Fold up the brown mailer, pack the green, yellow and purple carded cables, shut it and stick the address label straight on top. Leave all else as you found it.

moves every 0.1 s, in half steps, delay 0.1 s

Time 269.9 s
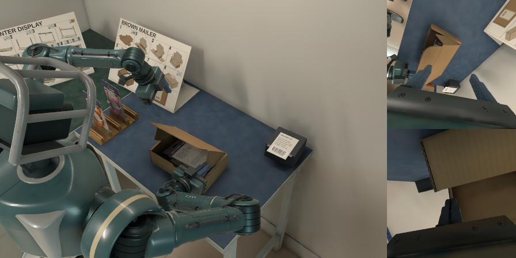C546 R503761459560520577421498561002e525713379 L468721495528595511538478590094e378670495

L556544483496532538500
L515546474496516520500
L483548472497504506500
R506508501 L478546479498500502500
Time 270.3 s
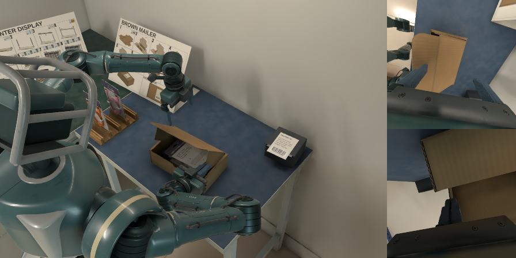C546 R504761459560521578421497561002e525713379 L478732490503600504562495579110e401674490

L486542482498500502500
L486548482498500504500e489518505
L488554486498500504500e498518502
L492556497496500504500e502524500
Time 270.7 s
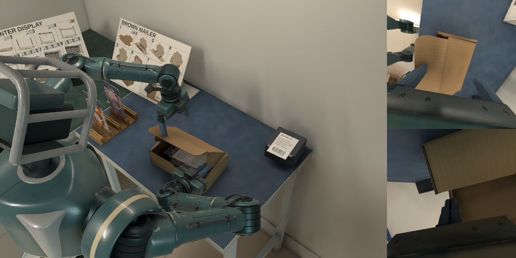C546 R504762459559521578421498561003e525713379 L475739486501600501562498579110e400677491

L501552506493500505500
L507550513493500507500
L510548519491500509500
L512544522487500511500
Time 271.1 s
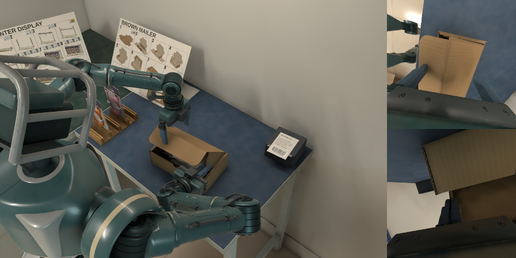C546 R504762459559522578421498561002e525713379 L475749486496600495561506579110e403682490

L510538519482500514500
L505530511480500516500
L500524504480500516500
L498520500484500514500
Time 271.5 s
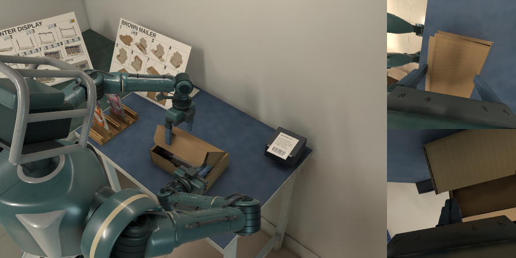C546 R504762459560522577421498561002e525713379 L477755488485597480559525576110e413689484

L498514500489500509500
hold
L500508504500500500500
hold
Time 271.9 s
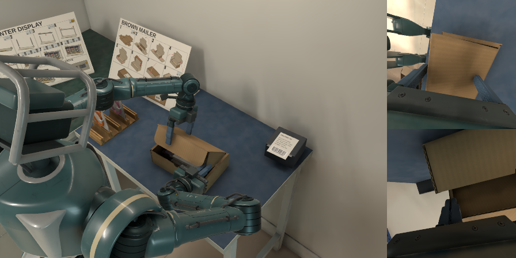C546 R504762459560523577421498562002e525712379 L476757488478593471557537573110e420692478

hold
R502500500500502500511
hold
R498500502502500500500
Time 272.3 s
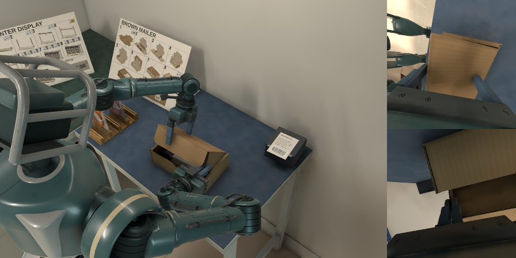C546 R505762459560523577422498562008e525712379 L476757488477593471557537573110e420692478

hold
R493502495500500500511 L500506502
R482504482 L498504502500496500500
R472504464500500500504 L498502502
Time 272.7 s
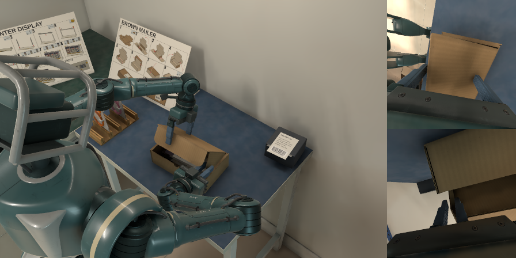C546 R503762458560522577422498562024e525714379 L476757488477593471557537573110e419692478

R468502446e502512486
R489496438498498496500 L498504502504498498496
R529494441495494489500e528492437 L498510502509498495500
R564494455492490481500e538474420 L498514502513498491491
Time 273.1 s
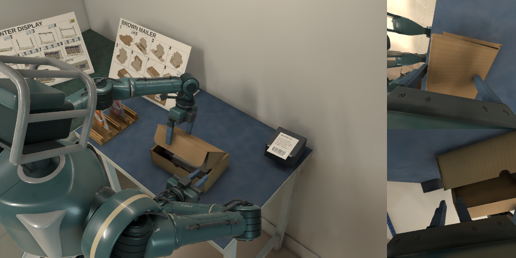C546 R499762448560522577421499561026e526715375 L476757488478593471556536574110e418692479

R577496475489484471500e535466424 L498520502518498488500
R581498499486478462500e528464435 L498522500520498486494e460490528
R582502518485474456500e519470444 L498524502520498484500e465488524
R586504526484472452500e514474451 L498524500520498484500
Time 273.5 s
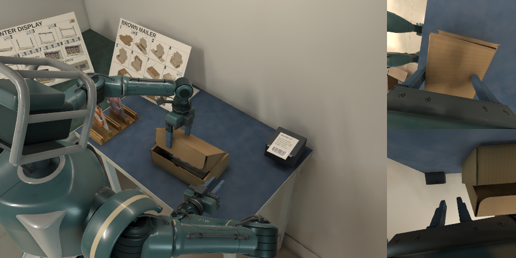C546 R514761442554517582416521551026e533708359 L476760487487597482558522578098e411690485

R585504528482470450500e511476461 L498524500522500484500
R585504530482470450500 L498524500522500484500
R583504530482472451500e506480483 L496522500518500486500
R583506528482472451500 L496518498511500491504
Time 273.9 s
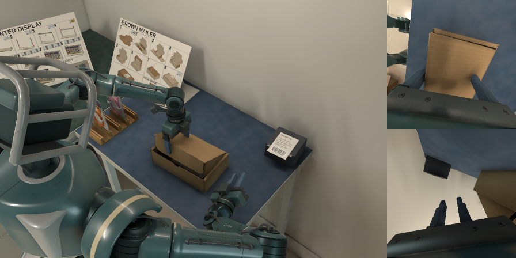C546 R533762448540510591423557527026e535703351 L475764486498600498560503580098e404689489

R586508526480472449500 L496512498502500498500
R583506528482472450500 L498510500
R581506528482472451500e500500520 L498508502496498502500
R579510530481474453500e496504532 L494508497493498505507
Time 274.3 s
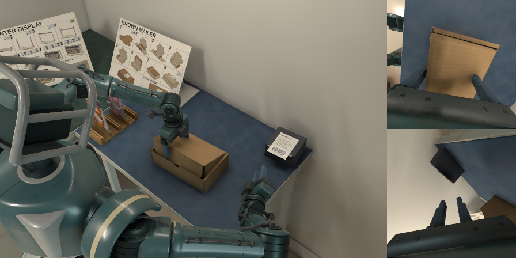C546 R551763454523511597447585503026e536700352 L474766486502600503560497580103e402689490

R573510531483476458500e494506550 L489504489489500509500
R560510539486480464500e489512559 L486504486484500512500
R545510544491486473500e482520564 L484506482478500516500
R528508538494492483500e482522552 L486510484476500519500
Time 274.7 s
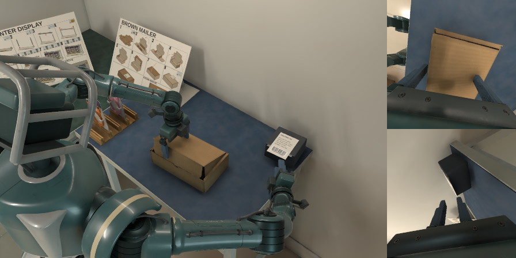C546 R567766461509519598478596484026e535701362 L473765485498600497560503580110e403689489

R512504522 L489518489476500517500
R504502504500500500500 L493510491482500512500
L495494493
L496482496496498502482
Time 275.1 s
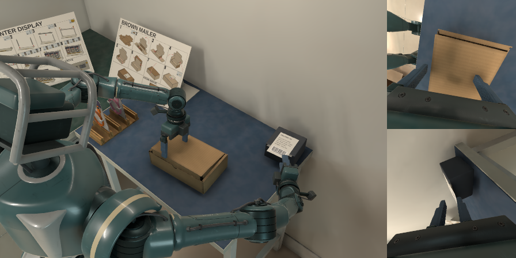C546 R570767466507521598486597480026e532704369 L472765483489598484559520578110e406692487

L502476498503498494500
L506478497507498489463
L509482493508500487500
L511488491508500485460
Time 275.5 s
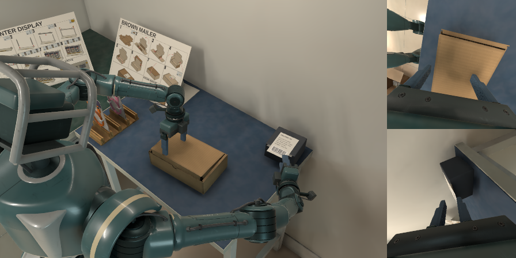C546 R570767466507521598486597481026e532704369 L472761482492599485559517579090e404689489

L516496486506498485500
L516500484506498487460
L518500480508500487465
L514500484507500489500
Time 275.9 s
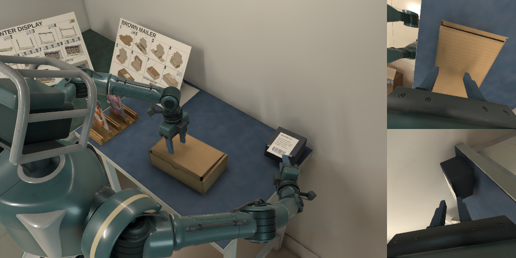C546 R570767466507521598486597481026e532704369 L475760479503599490560506580054e401688490

L507500491
L502500498500500498500
hold
hold
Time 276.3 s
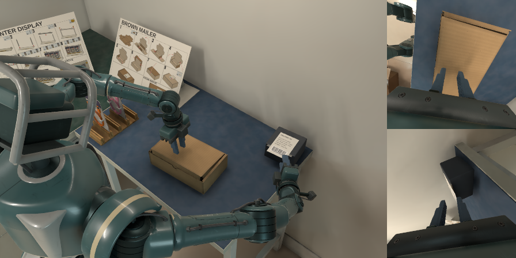C546 R570767466507521598486597481026e532704369 L477760477508599494560500580028e400688490

hold
hold
L498500500
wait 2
L500500500
hold
R500502500 L500502498e500496500
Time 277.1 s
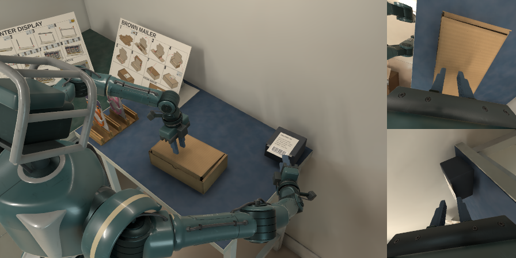C546 R570767466507521598486597481026e532704369 L477760477508599494560500580028e400688490

R501512506 L499516492e504500498
R505522513 L498532484500498500500
R504520521 L500536486
R503510527500500500491 L503532492
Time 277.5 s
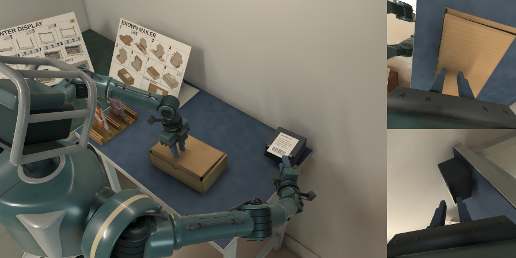C546 R571770468507521598485597480026e530707372 L477764474508599493559500581028e401689490

R503504529 L504526496
R503502525500500500487 L504524496
R502498518 L502520498
R501496510 L502514500
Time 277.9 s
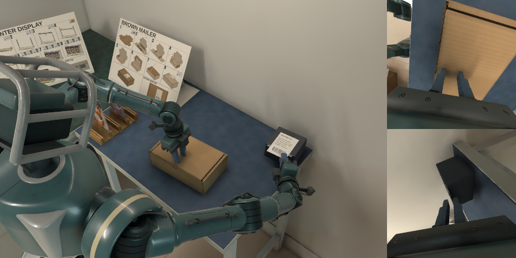C546 R571771473506521598486597481011e525712379 L477770474508599494559500581028e402692489

L500510500
R502500502
R502502502500500500489
hold
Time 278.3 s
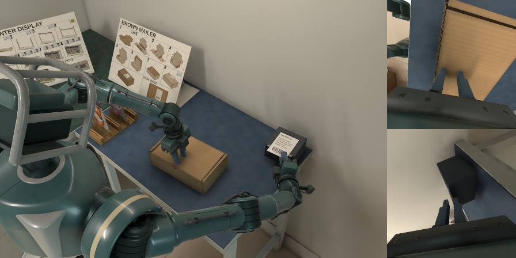C546 R571770474506520598486597481003e524712381 L477770474509599494559500581028e402693489

hold
hold
R500502498 L500504500
R493480491500500498500 L499482508
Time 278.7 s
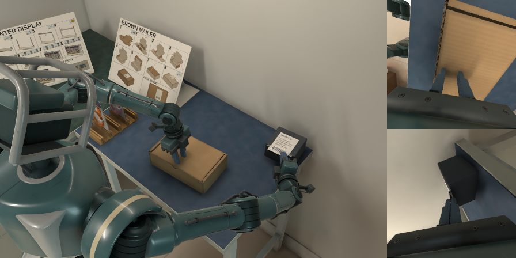C546 R571770474507520598486597481000e524712381 L477770474509599494559500581028e402693489

R486454482504500496500 L500454516
R472436481507500495500 L503436525
R454442484507500495500 L506438531e500466504
R434454492e522478430 L511444542e502466502
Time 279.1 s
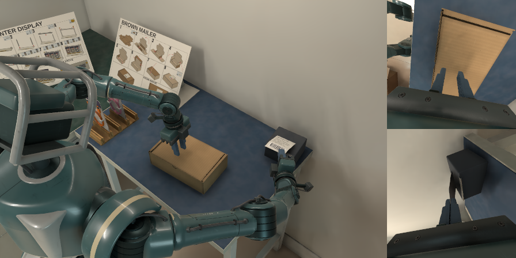C546 R567760471508516598489598484000e532703370 L478760478509599494559500581028e401689490

R418464494e514494433 L515446546
R404470497502498500500e507504444 L517446546
R397472500502498498500e501512456 L517448544
R393482499e498518468 L509470527
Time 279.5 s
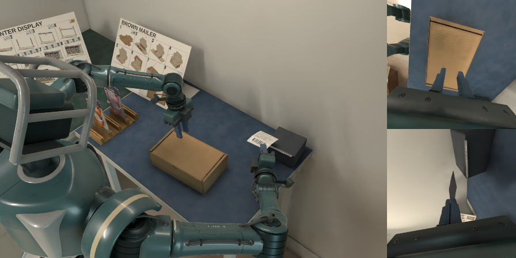C546 R549752470508514599490599487000e536700356 L481748488508599493559500581028e402683490

R393486499e498512486 L503490510
R393494499e498508504
R397500500e496508516
R401506500502500498500e495512524
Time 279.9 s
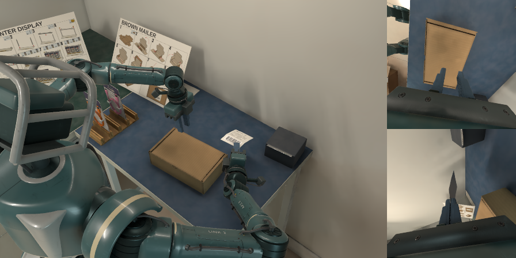C546 R525749470508514599490599487000e535703352 L482746490508599494559500581028e403681489

R407508501
R413508502
R417508500500498498500
R417508500
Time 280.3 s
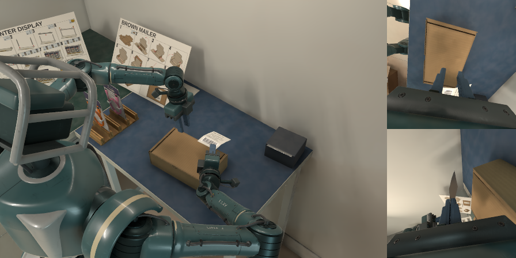C546 R503751470509512599491599488000e533708360 L482746490508599494559500581028e403681489

R419508501
R421508501e481524540
R423508501e479522540
R450504500
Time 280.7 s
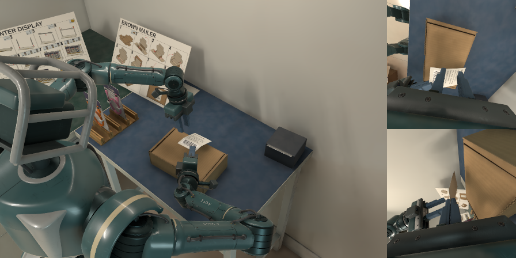C546 R488752470508512599492599489000e530712365 L482746490508599494559500581028e403681489

L500500500
R500500500
hold
hold
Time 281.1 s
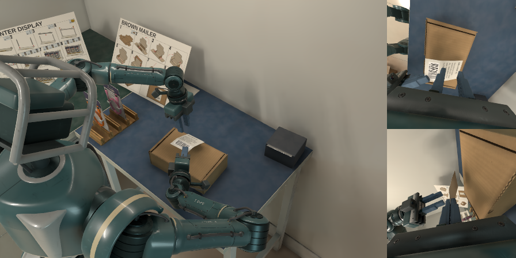C546 R484752470508512599492599489000e528714369 L482746490508599494559500581028e403681489

hold
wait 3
R502518502
R502538502
R500542500
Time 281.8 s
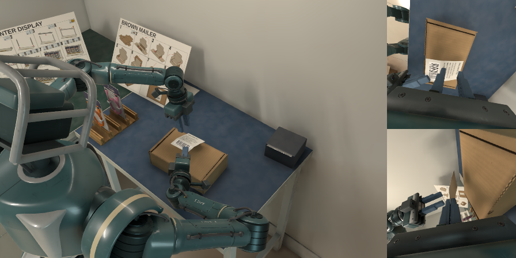C546 R484754471508512599492599489000e528715369 L482746490508599494559500581028e403681489

R500538500 L502506498
R496536498498502502500 L511542493
R495534495494502503500e493510505 L518578488
R497530494491500505500e499500506 L518586488
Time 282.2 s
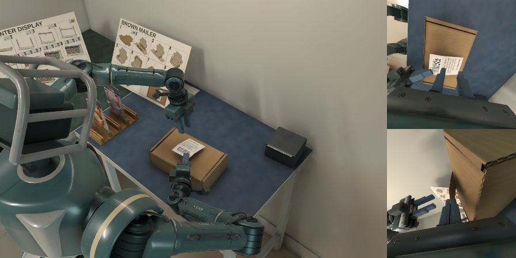C546 R483763470509513599491599488000e525720369 L483752489508599494559500581028e406686488

R499524494491500505500 L515576490
R496518496493500505500 L511564491
R496512498496500504510 L509552493
R496508498498498502507 L506530497
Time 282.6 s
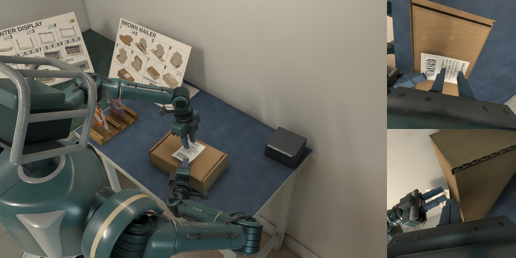C546 R483768469508518598487598483001e525720369 L486768487508599494559500581028e410694485

hold
hold
R500506496498500502509
R502498486
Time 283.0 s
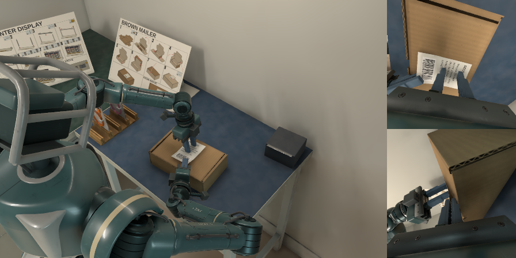C546 R483768469508518598487598483003e525720369 L487770487508599494559500581028e410695484

R507490475
R520492454
R537484442498500500510 L498502500
R561472445498500502500e534454432 L495488495
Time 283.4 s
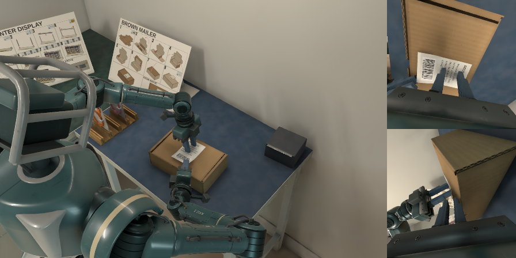C546 R484766464508519598487597482012e527718364 L487770487508599494559500581028e410695484

R582464453496500504513e535438426 L485474488
R592466456493500505500e528436419 L474476469
R596472455493500505514e518442418 L465494454
R600478457495500505500e509450421 L472516460
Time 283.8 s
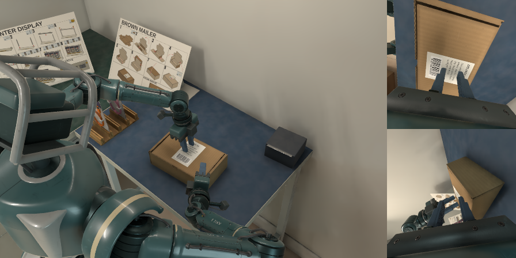C546 R501759453507523597484596478034e534707348 L484766483509599494559500581028e407692487

R593484463496500504500e500462430 L487530476
R559492477e499478460 L495524489
R521498492 L496506498
R502500500 L476468513500494498500e472474517
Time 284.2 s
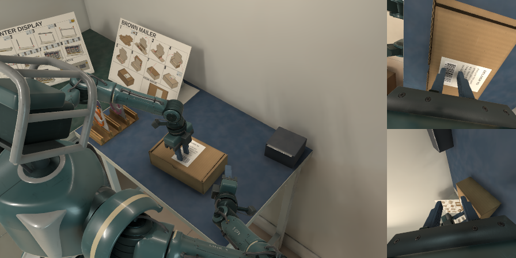C546 R519756445506527596482595475045e535698334 L480770477509599494559500581029e404694488

L452430529501488494508e436450533
L433416540503482490500
L420426547503478490509
L411436556503474488500
